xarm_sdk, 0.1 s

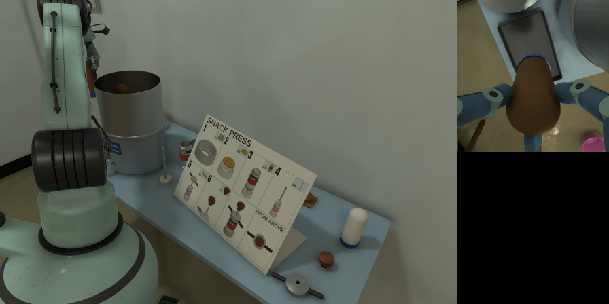R 525 343 336, 0 0 -100, -96 -29 0, 42, tips 0 -28 146, 26 15 146, -25 14 146. Base. Camera -447 -391 727, 81 16 -56, 22 -97 4
arm.set_servo_cartesian([524.6, 342.5, 336.1, -179.8, -0.2, -73.3])
arm.set_gripper_position(248)
arm.move_thumb(0.0, -28.3, 145.5)
arm.move_index(25.5, 14.5, 146.0)
arm.move_middle(-24.7, 14.3, 145.9)
base.move(0.0, 0.0, 0.0)

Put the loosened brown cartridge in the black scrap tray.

arm.set_servo_cartesian([536.6, 344.9, 284.1, -179.6, -0.1, -73.3])
arm.set_gripper_position(161)
arm.move_thumb(0.0, -2.1, 133.3)
arm.move_index(-7.8, -5.9, 124.0)
arm.move_middle(8.2, -4.6, 124.6)
base.move(0.1, 0.1, 0.0)
